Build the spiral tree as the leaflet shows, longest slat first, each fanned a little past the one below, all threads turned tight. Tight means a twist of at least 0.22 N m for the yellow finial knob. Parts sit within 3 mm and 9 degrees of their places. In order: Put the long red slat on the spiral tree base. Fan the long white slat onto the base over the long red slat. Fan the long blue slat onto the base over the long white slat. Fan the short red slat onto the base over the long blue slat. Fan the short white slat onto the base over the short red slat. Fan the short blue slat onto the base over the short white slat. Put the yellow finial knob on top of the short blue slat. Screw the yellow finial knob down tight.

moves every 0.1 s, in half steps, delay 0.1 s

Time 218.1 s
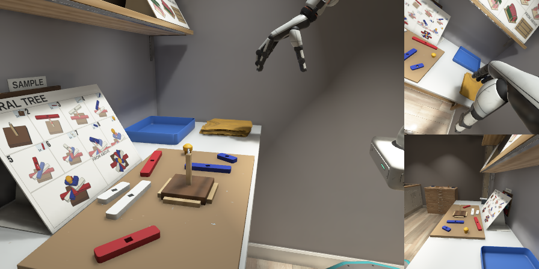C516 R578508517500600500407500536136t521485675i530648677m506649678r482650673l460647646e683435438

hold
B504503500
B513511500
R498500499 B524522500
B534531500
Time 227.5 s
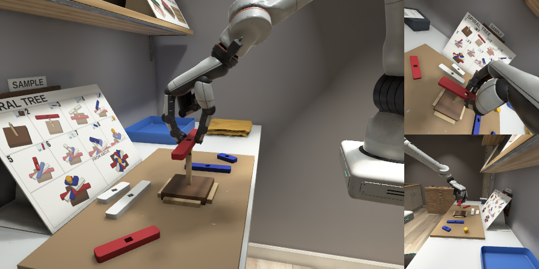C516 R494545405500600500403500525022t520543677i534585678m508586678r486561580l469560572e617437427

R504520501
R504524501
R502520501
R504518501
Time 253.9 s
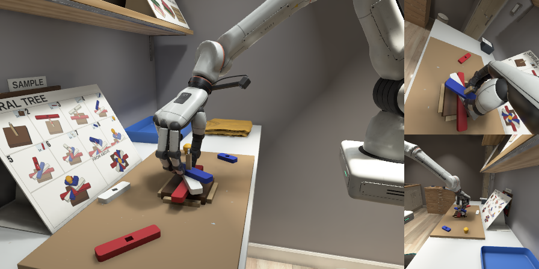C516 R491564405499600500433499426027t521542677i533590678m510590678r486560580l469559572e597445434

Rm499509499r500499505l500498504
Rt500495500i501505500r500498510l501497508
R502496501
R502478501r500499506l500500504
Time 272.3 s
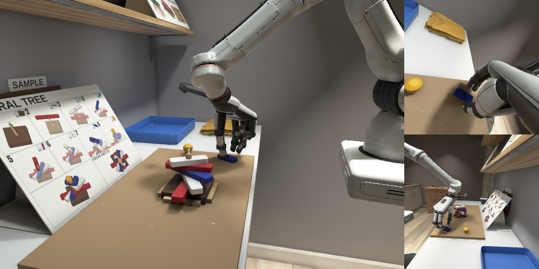C516 R524572457500600500569500573045t521533677i533599679m509600678r486557593l470556584e590450432

R502520501
R502520501t500505500i500493500m500494500
R502514501t500505500i500493500m500494500
R504508501t500505500i500493500m500494500
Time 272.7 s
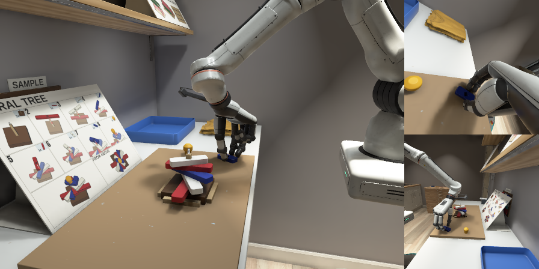C516 R524575457500600500569500573033t521539677i533592679m509593678r486557593l470556584e589451432

Rt500505500i500493500m500494500
R502500501t500500499i500498499m500494499
Rt501515496i499492497m500494497r500500499l500500499
Rt503530490i498485494m499488494r500500496l500500496
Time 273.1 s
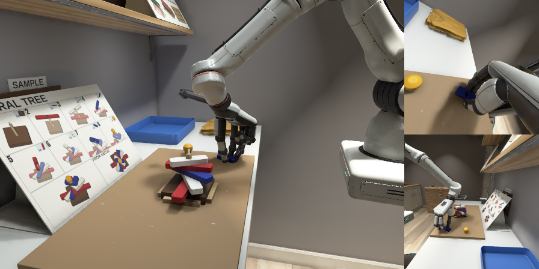C516 R524576457500600500569500573025t521541677i534586679m509588679r486557593l470556584e588451432

Rt505542485i497480493m499484492l501500496
Rr500500496l501501496
Ri496480493m499483492r500500496l501501496
R503496499r500500496
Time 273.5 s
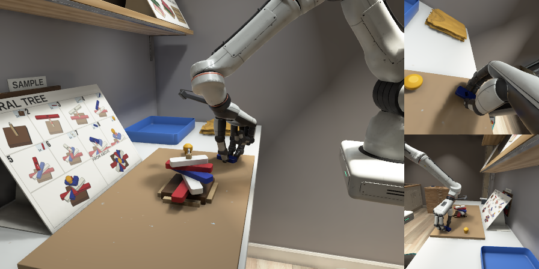C516 R524576457500600500569500573022t521543677i534585678m509587678r486557589l470556580e588451432

R500484494500494500500r500501496l500501497
R493468484500484500500r500501496l500501497
R485456468500472500500
R477450454500464500500r499501496l500501497
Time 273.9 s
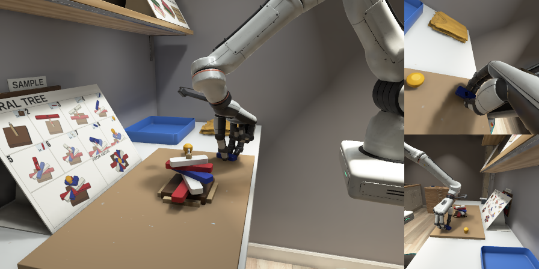C516 R523572455500600500563500578022t521544677i534586678m509587678r486558584l470558576e592449430

R473452448500458500500
R473458448500454500500
R475462449499454502500r500502499l500501499
R473462448499452502500
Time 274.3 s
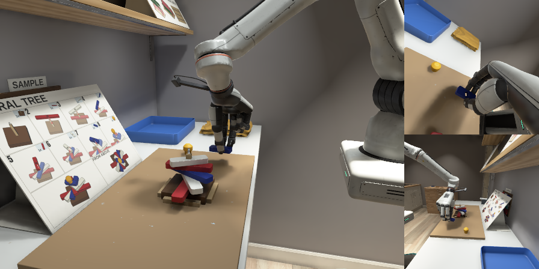C516 R518563445501600500539499592022t521543677i534586678m509587678r486558581l469559573e596446426

R475466449499452502500
R475468449499452502500r499502499
R476468452499454502500
R474468451498452499500
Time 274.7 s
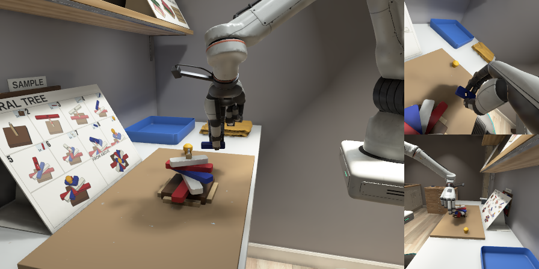C516 R511556434500600501503499600022t521543677i534586678m509587678r486560580l469560573e603443424

R473466448498452499500
R473468448497452501500
R471468448499454504500
R471470443499456502500
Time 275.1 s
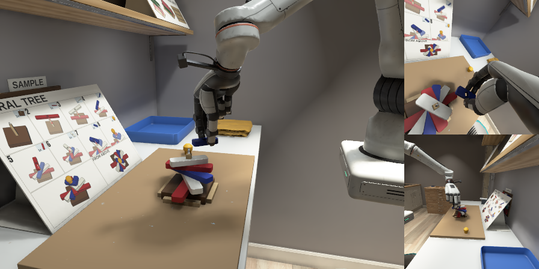C516 R505549422501600501467500594022t521543677i534586678m509587678r485561579l469560572e608441423

R469472438497456501500
R468476440497460501500
R473490453497470501500
R483504467497480501500
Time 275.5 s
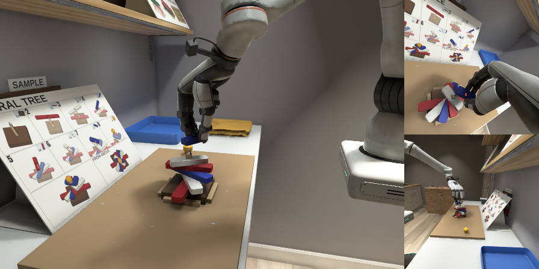C516 R497543408501600501437500577022t521543677i534586678m509587678r485561579l469560572e610441421

R492508482
hold
hold
R503498503499500502500
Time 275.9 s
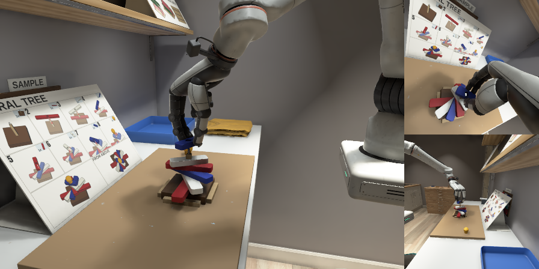C516 R495545404501600500432500573022t521543677i534586678m509587678r485561579l469560572e609441420

hold
hold
R500502504497498501500
R502508505495498502500
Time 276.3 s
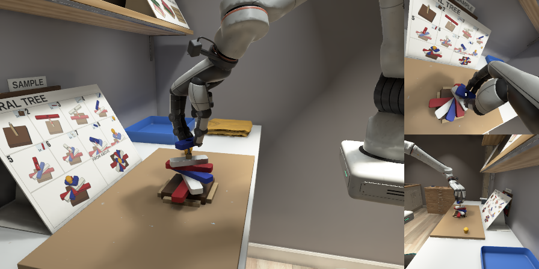C516 R495545404500600500432500573022t521544677i534586678m509587678r485561579l469560572e609441421

R502518505
R503524503
R502522501
R502514501
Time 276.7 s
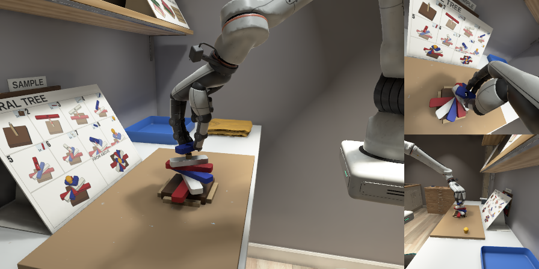C516 R495549405499600498431501572022t521543677i534586678m509587678r485561579l469560572e609441421

R504512501
R504512501500498500500t503530490i497484495m499487495
R502510501t501511497i499495498m500496498
R501506503500500500500t500499500i500501500m500501500
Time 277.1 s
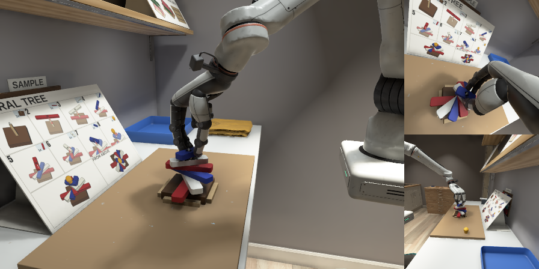C516 R495552405499600498431501572022t521543677i534586679m509587678r485561579l469560572e608441420

Rt500499500i500501500m500501500
Rt500498500i500502500m500501500
Rt500499500i500502500m500502500
Rt500496500i500507500m500506500r500499502l500499502
